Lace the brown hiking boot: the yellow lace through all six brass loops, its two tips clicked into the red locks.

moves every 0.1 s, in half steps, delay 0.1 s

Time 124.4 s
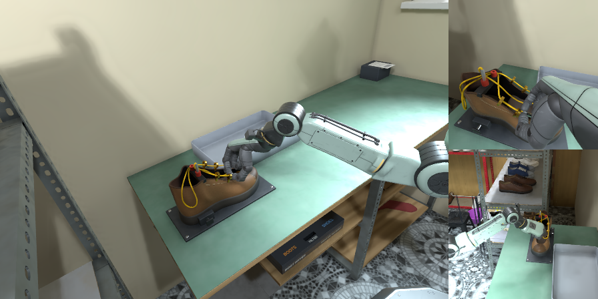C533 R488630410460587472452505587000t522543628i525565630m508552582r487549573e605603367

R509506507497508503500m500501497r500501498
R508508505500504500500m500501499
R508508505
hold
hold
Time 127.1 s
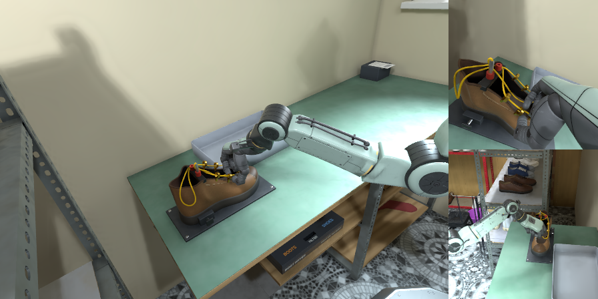C533 R488631410478597488454501589007t522538629i524575631m508552589r487548579e597600365

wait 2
R501498502t500503500i501496500
R501498502501498502500t500504500i501494500
Rt500504500
R500502500500500500500t500503500i500494500
Rt500503500i501494500
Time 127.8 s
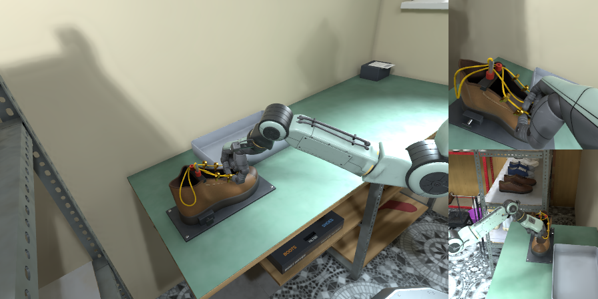C533 R488631410477597488453500588000t523542629i525569631m508552589r487548579e598601365

Rt500503500i501494500
Rt500504500i501495499
Rt500504499i501495498
Rt500505499
Rt500502499i500499499
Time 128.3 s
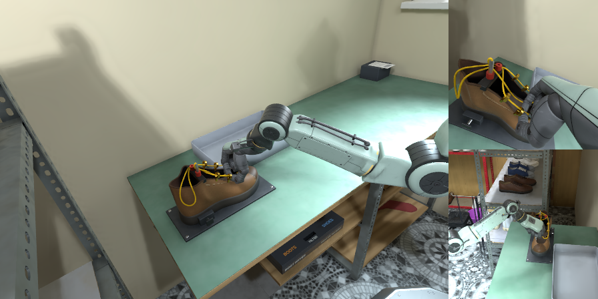C533 R488631410478597488454500589000t523545629i526563631m508552589r487548579e597601365

R503502503t500503498i500497498
R507502506t500506497i500494497m500500496r500500497
R509502507t500508496i501492496r500500496
R510502509m500500496
R510504509m500500496r500500497
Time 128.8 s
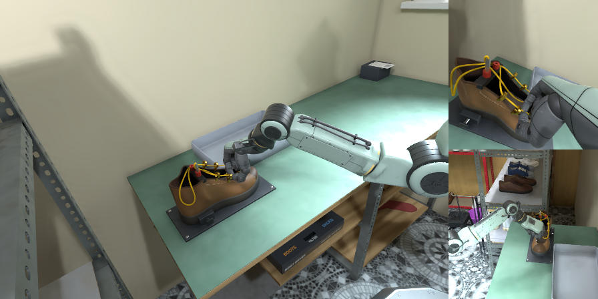C533 R490632411478597488454500589000t523546629i525562631m508553586r487548576e598601366

R507502506m500500496r500500497
R503502503m500500496r500500497
Rm500500496r500501497
Rm500500496r500501497
Rm500500497r500501497
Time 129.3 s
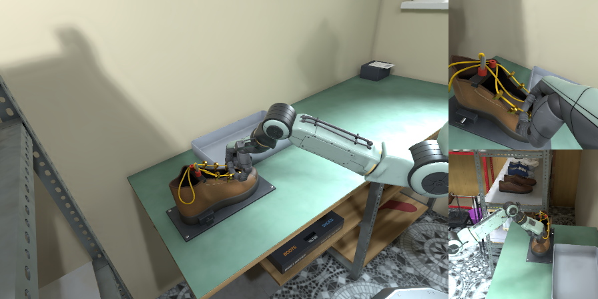C533 R491632413478597488454500589000t523546629i525562631m508553579r487549572e599601366

Rm500500498r500501497
Rt500505497i501495497r500500499
Rt500498499i500504499m500500505r500499505
Rt499491500i498513500m500498507r500499510
Rt500489501i498515501m500500510r500499509
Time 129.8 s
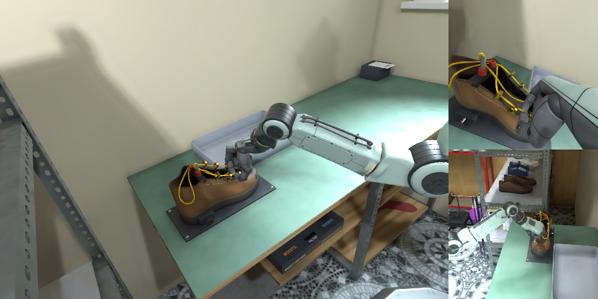C533 R491632413478597488454500589000t522545628i525564630m508552580r487549572e599601366

Rt500491501r500500506
Ri499504500m500501505
Rt500499500
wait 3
R503500501501500497500
R503502503503500497500
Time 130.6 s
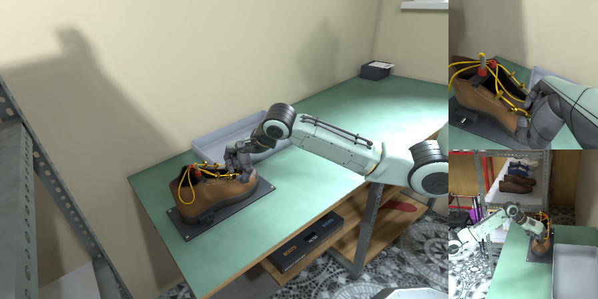C533 R491632413478597488454500589010t522535629i523577631m508552589r487548580e599601366

R506506504504500494500
R511508507507500489500
R514508508510500486500
R512510509510502486500
R508508505509502488500
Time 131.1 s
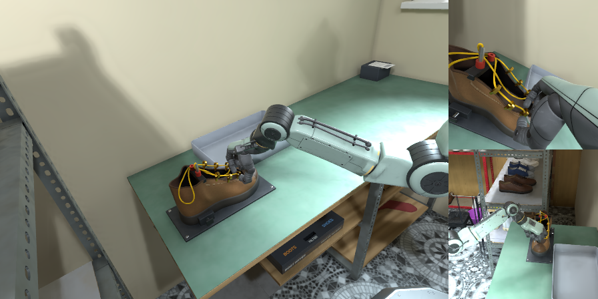C533 R494634415486599493454499589010t522535629i523577631m508552589r487548580e598601366

R508504504505500492500
R505502502
hold
hold
hold
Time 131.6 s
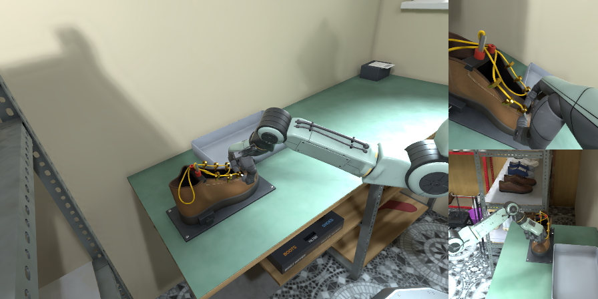C533 R496635416492600497454499589011t522535629i523577631m508552589r487548580e597601365

hold
Rt500502500i500498500
R500498500t500505500i501495500
R499500498i501495500
Ri501495500
Ri501495500
R502500499t500501500i500495500
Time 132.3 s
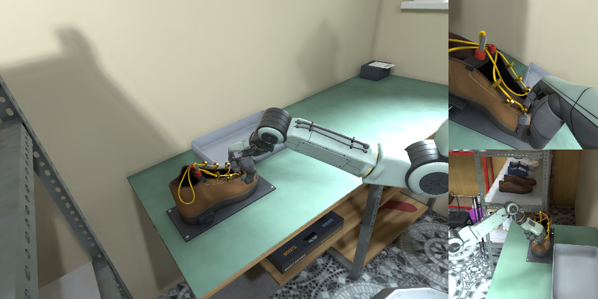C533 R496635415492600497454499589003t522540629i524572631m508552589r487548580e597601365

Rt500502500i500495500
Rt500504500i500495500
Rt500504500i500500499
Rt500500499i500498499
Rt500502498i501495497m500500499r500500499
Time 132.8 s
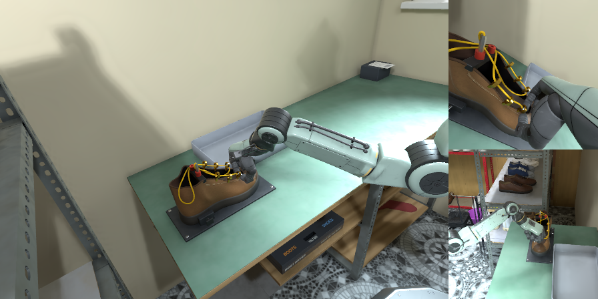C533 R496635415492600497454499589000t522543629i524568632m508552589r487548580e597601365

R500502500502500499500t500504498i501493497m500499496r500500496
R500502500503500497500t500503499i501495498
R501500497504500492500m500500496r500500496
R502498499506500487500i501496498m500500496r500500497
R502500499511500483500t501503499i501495498m500500496r500500497
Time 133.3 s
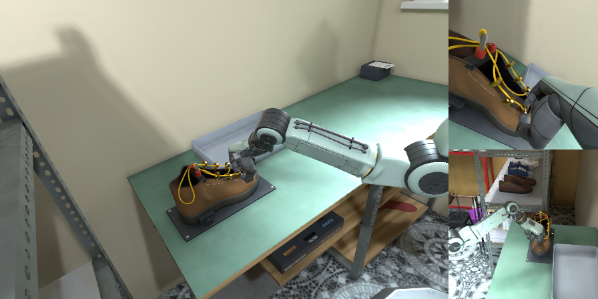C533 R496635416494600499454498589000t522543628i525566631m508552585r487549576e596600365

R504500500515500477500t501505498i501494497m500500497r500501497
R505498502517500472500m500501497r500501497
R504498500517500472500t502506497i501494497
R505496502515500477500i501493497m500501498r500501498
R508492505512498485500t501507497m500501497r500501498
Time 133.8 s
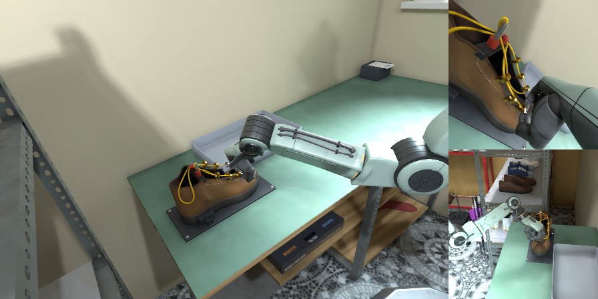C533 R498635417516598513453496588000t522544628i525565630m508553580r487550571e588596364

R514484514509496490500t501507497i501493496r500501498
R522472524508492497500
R530462534506490500500m500500499r500501498
R535458538506490500500
R538458539506490498500
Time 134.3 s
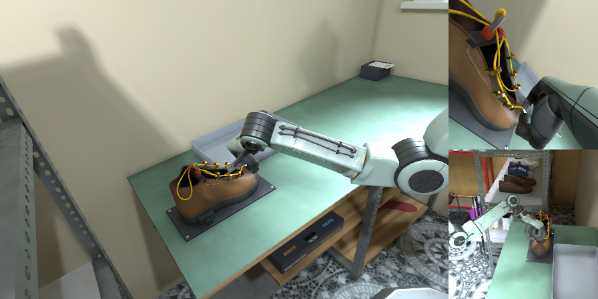C533 R503628422522595523448492585000t522544628i525565630m508554577r487551568e590597364

R544460544509490495500
R550460548510490492500
R555458550509490490500
R555458552509492488500
R549464546509492488500
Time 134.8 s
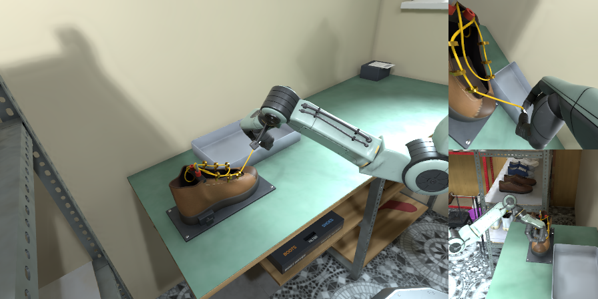C533 R516617435524592532439489579000t522544628i525565630m509554576r487552567e597600367

R540470539507494491500
R529480526506496493500
R519488517
R507494508501498497500
R501498502
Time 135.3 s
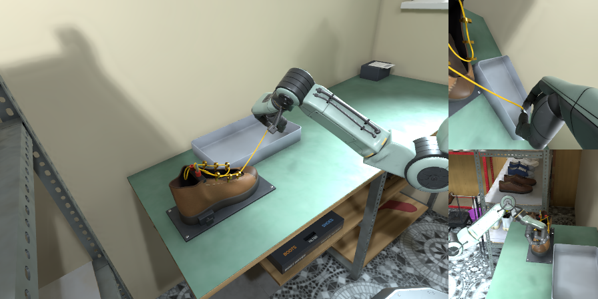C533 R526609445529588538435489575000t522544628i525565630m509554576r487552567e601601370

hold
hold
R495498498499500503500
R489498493495498504500
R478496487488496509500
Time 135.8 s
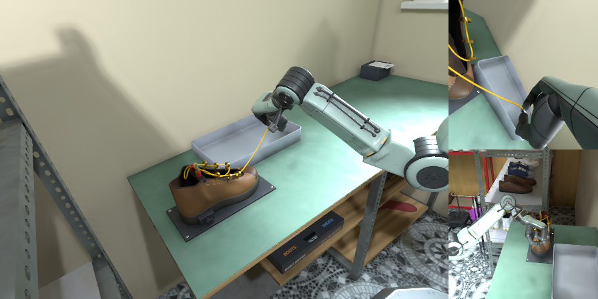C533 R526609445528588538434489574000t522544628i525565630m509554576r487552567e600601370

R467494480483496513500
R459492475478494515500
R451492471474490516500
R448490470473490519500
R448490468471492519500
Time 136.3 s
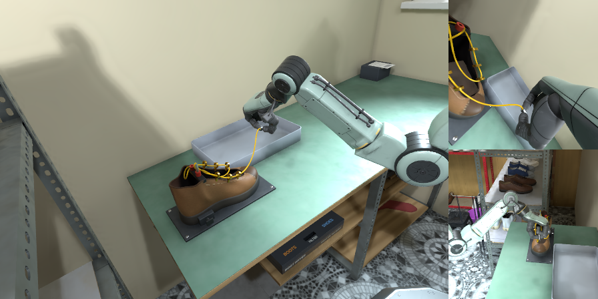C533 R516608438516596524431494572000t522544628i525565630m509554576r487552567e596598373

R446490469472490521500
R446494469472490521500
R446494469471492519500t502507497i501493497
R446492469471492519500
R446492469472490521500
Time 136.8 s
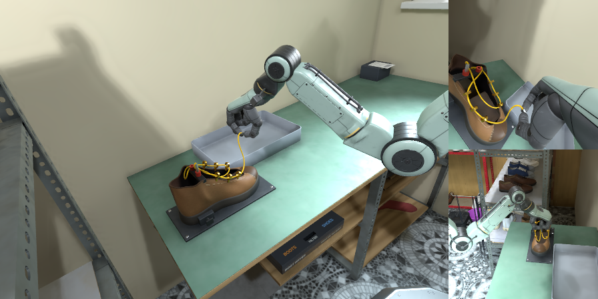C533 R500606428498600497425500567000t522544628i525565630m509554576r487552567e590594378

R447494471472490521500
R447494471472492521500
R446496469472492521500
R446496469472490521500
R446496469472490521500
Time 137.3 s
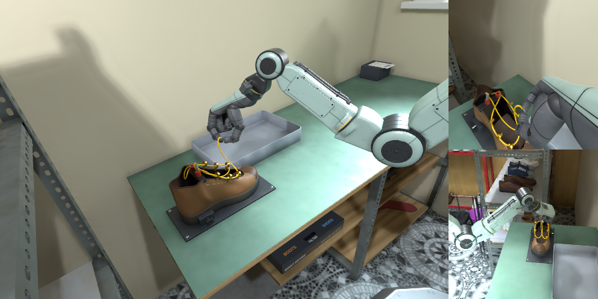C533 R484604418481593470420503559000t522544628i525565631m509554576r487552567e587591382

R446496469471492519500
R447498471471492519500
R449504476471494519500t501508497i502492496
R455514482468496518500
R462518490470500517500
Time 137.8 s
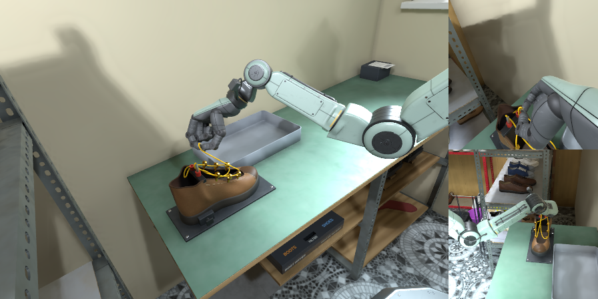C533 R468602409470577444414503551000t522544628i525565631m509554576r487552567e583587385

R468520495473502514500
R477518496478502510500
R484516497486502507500
R491514499493502505500
R497514499
